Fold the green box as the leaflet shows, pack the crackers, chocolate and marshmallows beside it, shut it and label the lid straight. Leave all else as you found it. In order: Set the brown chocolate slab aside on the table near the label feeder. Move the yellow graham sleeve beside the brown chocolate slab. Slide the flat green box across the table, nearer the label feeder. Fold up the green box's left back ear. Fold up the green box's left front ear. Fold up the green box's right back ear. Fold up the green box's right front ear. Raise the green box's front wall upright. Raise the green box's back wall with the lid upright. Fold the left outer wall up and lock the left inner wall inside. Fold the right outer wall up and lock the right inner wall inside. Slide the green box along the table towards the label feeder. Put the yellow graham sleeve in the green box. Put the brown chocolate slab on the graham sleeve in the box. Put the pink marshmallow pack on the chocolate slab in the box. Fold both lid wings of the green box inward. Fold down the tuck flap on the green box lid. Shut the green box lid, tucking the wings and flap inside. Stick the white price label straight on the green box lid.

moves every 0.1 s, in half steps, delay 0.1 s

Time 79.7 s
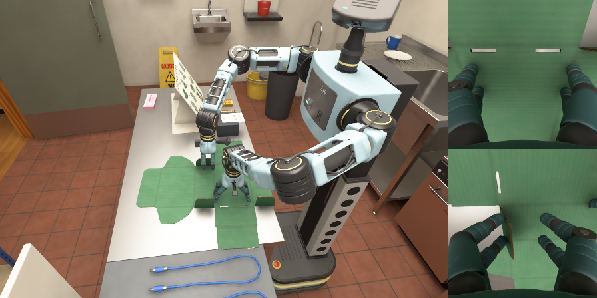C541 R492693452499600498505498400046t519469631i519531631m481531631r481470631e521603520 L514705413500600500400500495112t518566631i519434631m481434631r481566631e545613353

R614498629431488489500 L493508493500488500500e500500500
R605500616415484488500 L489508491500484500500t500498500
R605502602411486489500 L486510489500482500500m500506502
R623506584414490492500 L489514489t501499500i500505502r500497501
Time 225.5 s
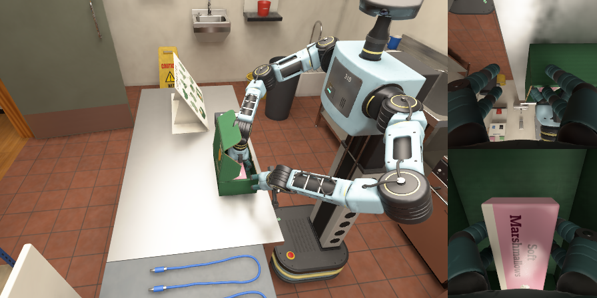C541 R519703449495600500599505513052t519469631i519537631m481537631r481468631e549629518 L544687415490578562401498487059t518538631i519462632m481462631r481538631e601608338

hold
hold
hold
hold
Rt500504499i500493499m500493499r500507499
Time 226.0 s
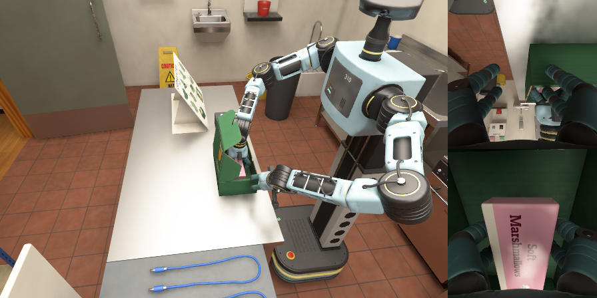C541 R518703451495600500599505513054t519468631i519538631m481538631r481467631e549628519 L544687415490578562401498487059t518538631i519462632m481462631r481538631e601609338

Rt500501500i500499500m500499500r500499500
Rt500498500i500502500m500502500r500498500 Lr500504501
Rt500496500i500504500m500504500r500496500
Rt500490500i500508500m500508500r500490500
Rt500490500
Rt500494500i500502500m500502500r500494500
Ri500498500m500499500
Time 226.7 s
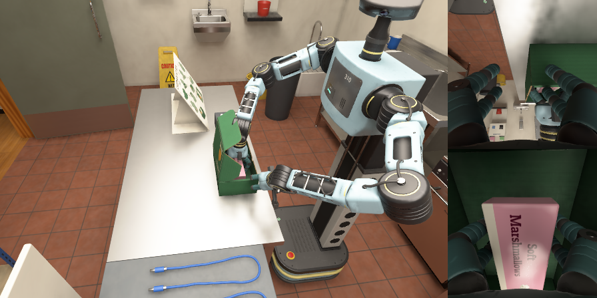C541 R518703451495600500599505513071t519458631i519545631m481545631r481458631e549628519 L544687415490578562401498487059t518538631i519462632m481462631r481538631e601609338

hold
hold
R501490501499500501500
R501470501499500507500 Lr500504502
R501452501497498514500
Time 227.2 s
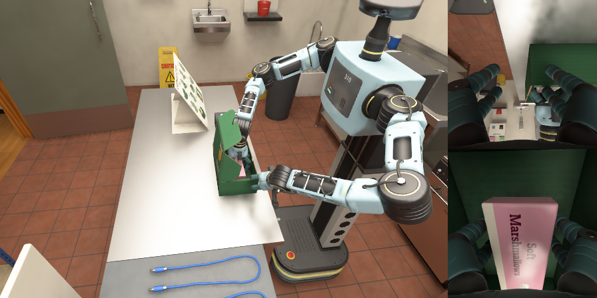C541 R518702451494600499599506513069t519457631i519543631m481543631r481458631e549628520 L544687415490578562401498487059t518538631i519462632m481462631r481537631e601609338

R501444501497500523500
R503446503497500528500 Lr500505501
R506448503495500532500i500501500
R506452503495500532500
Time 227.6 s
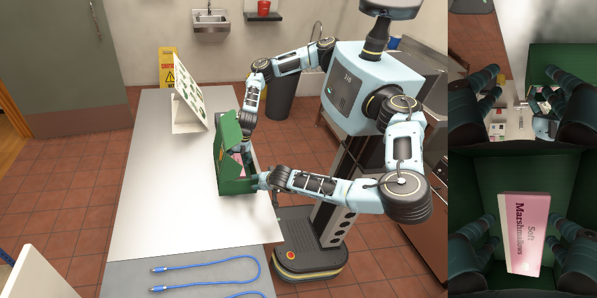C541 R518693451479598497597521513068t519457631i519542631m481543631r481457631e547624525 L544687415490578562401498487059t518538631i519462632m481462631r481537632e601608338

R506454503495500532500
R510446504497500534500
R520428506497500537500
R538426513495500530500
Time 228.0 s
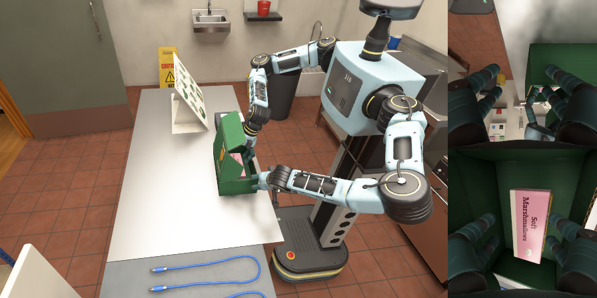C541 R520684451461592495591539512069t519457631i519542631m481543631r481457631e547621529 L544687415490578562401498487059t518538631i519462632m481462631r481538632e601609338

R556440526497500517500
R572464545500500500500 L504500499r500505500e491492503
R574482565502500490500 L507482496
R561490591496498479500 L505466476496500499500r500504500
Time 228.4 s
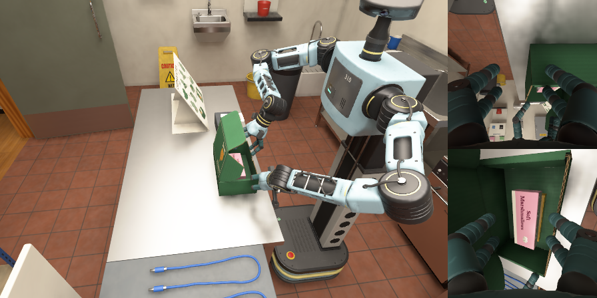C541 R529676457456589494589545512069t519457631i519542631m481543631r481457631e548619536 L544686415491578562401499487059t518538631i519462632m481462631r481540632e601608338

R542492624483492469500 L498450449490500507500r500501500
R524488647471488464500 L487444423486500517500r500497500
R512482661462486464500 L474444411481498521500
R483474660459486473500 L454442413479498521500r500497500
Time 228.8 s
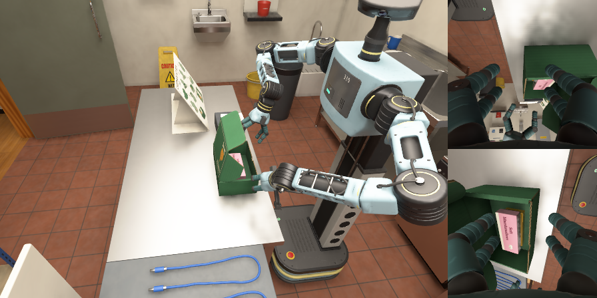C541 R534675477472594480595530512069t519457631i519543631m481543631r481457631e561614563 L542678405485581557401491487059t518538631i519462632m481462631r481540632e610604335

R439468649461488483500 L432440424476498521500
R397462620465490493500 L412440444476498521500
R369460580472490500500 L399444465477500520500e449478511
R354458536482490504500 L393450485480502517500
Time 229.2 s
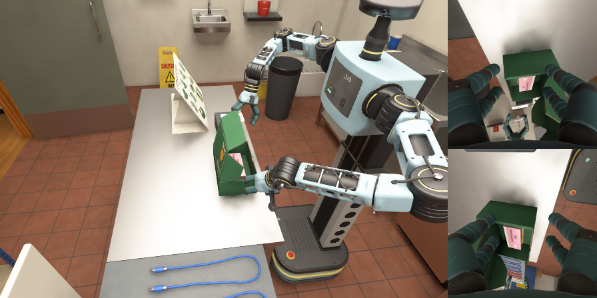C541 R522669497482590460596525513069t519457631i519543631m481543631r481457631e578608578 L530669394476586546403479488059t518538631i519462632m481462631r481538632e609601335

R347456498490488507500e428500452 L387454499481504515500
R372462480496490507500e420498444 L405464503486504511500
R418472479e447500460 L441476505
Re473500478 L475488503
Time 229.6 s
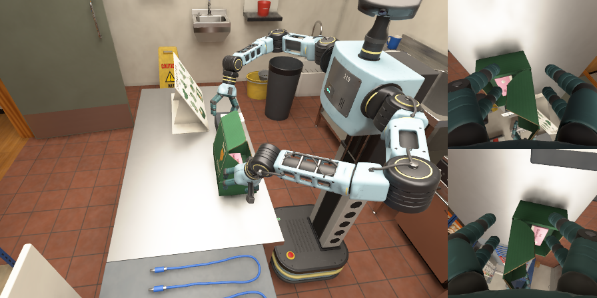C541 R500663496483588455594528518069t519457631i519543631m481543631r481457631e568608571 L513663393471588539404472492059t518538631i519462632m481462631r481538632e597599339

hold
hold
hold
hold
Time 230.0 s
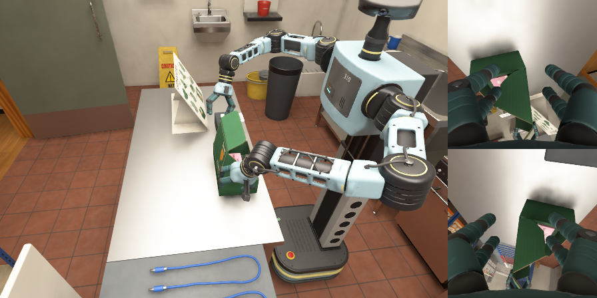C541 R499662496482587455594529518069t519457631i519543631m481543631r481457631e567608571 L513662394470587538405471492059t518538631i519462632m481462631r481538632e597598340

hold
R500500500 L500500500
R501500499 L501500499
L503500500
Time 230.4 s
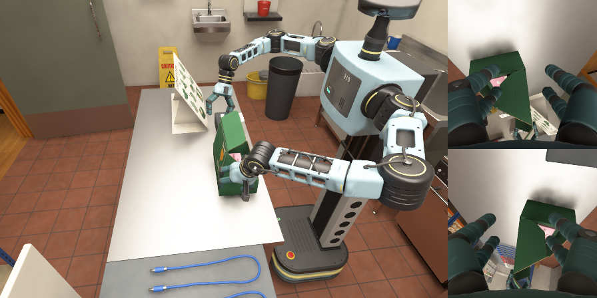C541 R499663496482588455594529518069t519457631i519543631m481543631r481457631e567608570 L512663394470587538405471492059t518538631i519462632m481462631r481538632e596598340

hold
hold
R489496466497498491500t500505500i500495500m500495500r500505500 L478496532504504493500
R481492435495496483500 L458492560510510485500
R488496428490490481500m500495500 L465496570513514485500
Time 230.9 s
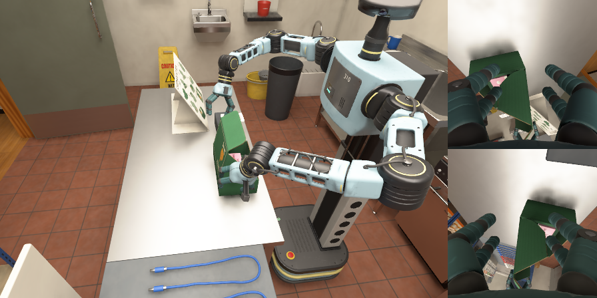C541 R498662493484588455595527518064t519460631i519541631m481541631r481459631e563608567 L511662396472588540404473493059t518538631i519462632m481462631r481538632e592599342

R504502441487486487500t500505500i500493500m500493500r500507500 L485502559516516490500
R522506456486484494500t500501500i500499500m500499500r500501500 L509506547517516497500
R532504464484486498500 L522504543516516502500
R533504462484486498500 L524504544514514503500
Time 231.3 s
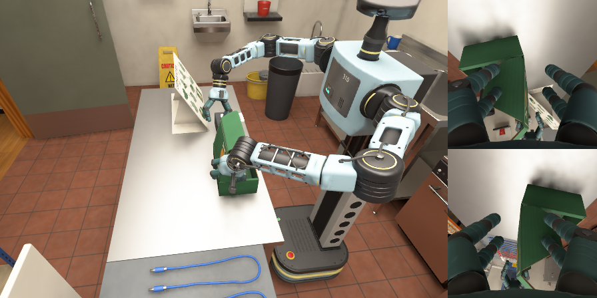C541 R498663483494585448595521524056t519464631i519536631m481536631r481464631e560611563 L508663405481585549402479499059t518538631i519462632m481462631r481538632e587601345

R526506461484488498500 L518506544514514503500
R520508458486488500500 L509508544514512503500e487512510
R519510462487488504500m500501500 L509508541511512506500
R529514472491492511500e507506507 L521512533507508513500
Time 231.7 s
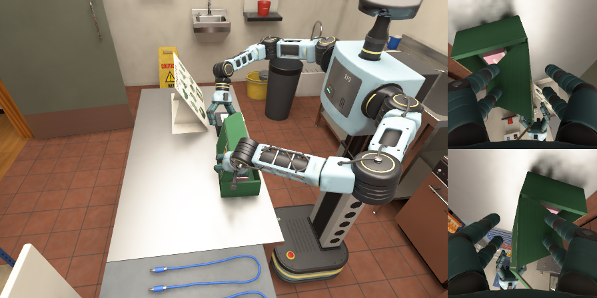C541 R502664477498581441593523529058t519463631i519537631m481538631r481463631e559613561 L510664413484581556403477505059t518538631i519462632m481462631r481538632e585603346

R540518484494496520500 L534516526501504521500
R544520496495498527500m500499500 L542522517498502527500m500501500
R542524501495500530500 L542524512498500530500m500501499
R537530503495500530500 L538530508498500530500
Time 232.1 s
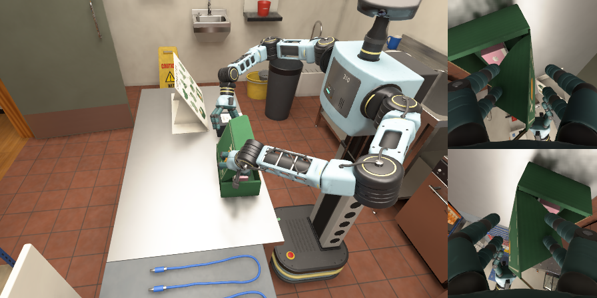C541 R507667474491578439589534531058t519463631i519537631m481538631r481463631e563614566 L515667416477578558406466508059t518538631i519462632m481462631r481538632e590604343

R533534502495500527500m500499500 L532534505497500528500
R523524500497500520500 L521524504498500521500
R514514500 L513514502
Lm500500501
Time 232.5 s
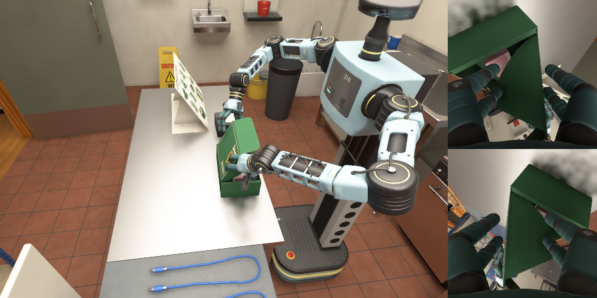C541 R512671474481575437583546530058t519463631i519537631m481538631r481463631e568615570 L519671417466575557412453509059t518538631i519462632m481463630r481538632e595605341

hold
L501500501r500499499
Lr500498499
hold
hold
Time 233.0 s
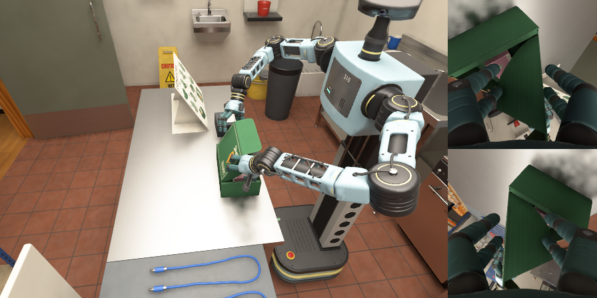C541 R512672475480575437583547530058t519463631i519537631m481538631r481463631e568615570 L519672417465575557412453509059t518538631i519462632m481462631r481538631e595605341

R504496501 L504498501
Lr500498500
hold
L504498501
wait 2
R503506500500498497500 L500494489
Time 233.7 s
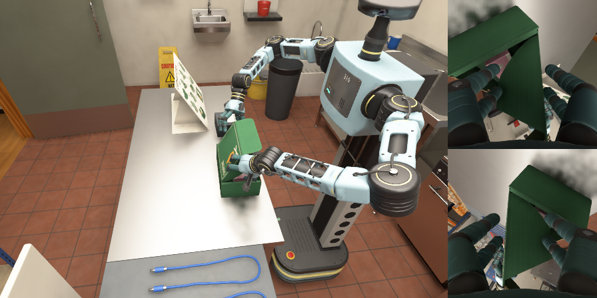C541 R512671475480575437583547530058t519463631i519537631m481538631r481463631e568615570 L519672417465575557412453509059t518538631i519462632m481462631r481538631e595605340

R503516500503496494500 L499488470
R504526501506496492500 L499480439500498497500
R503532500507496490500m500500501 L502474417497494491500e538488482
R504540499 L514466425492482477500r500500501e528476486
